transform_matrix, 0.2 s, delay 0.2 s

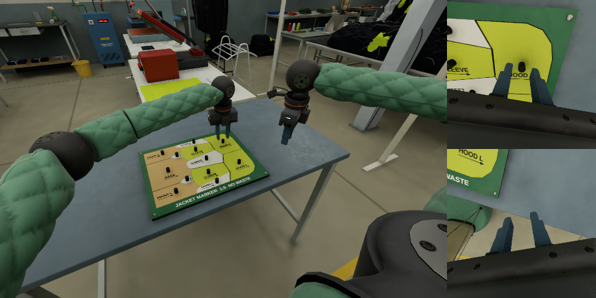R 497 -499 136, 1 0 -100, 48 -88 0, 30. L 729 -380 42, 0 0 -100, -25 -97 0, 30. Base. Camera 136 -51 527, 67 -38 -64, -49 -87 0
right matrix: 0.879 0.478 0.007 0.497 0.478 -0.879 -0.001 -0.499 0.005 0.004 -1.000 0.136; gripper: 0.030
left matrix: 0.969 -0.247 0.001 0.729 -0.247 -0.969 0.003 -0.380 0.000 -0.003 -1.000 0.042; gripper: 0.030
base: 0.000 0.000 0.000

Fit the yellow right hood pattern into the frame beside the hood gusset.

left matrix: 0.969 -0.247 0.001 0.736 -0.247 -0.969 0.002 -0.327 0.001 -0.003 -1.000 0.107
